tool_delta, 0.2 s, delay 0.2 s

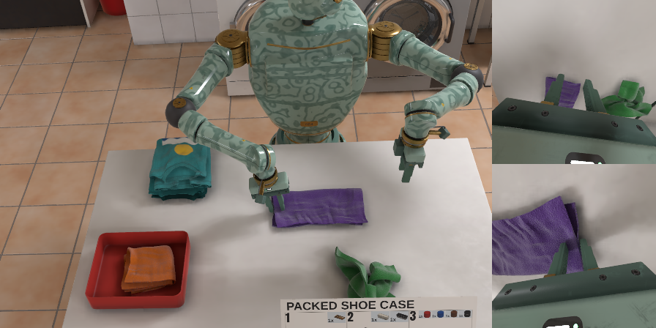R -18 1437 1253, 18 98 -1, -98 18 0, 24. L 343 1291 1228, -9 100 0, 0 0 -100, 37. Base. Camera 1455, -5 71 71, 100 8 0

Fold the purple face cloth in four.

R500496502500500500491 L500500500
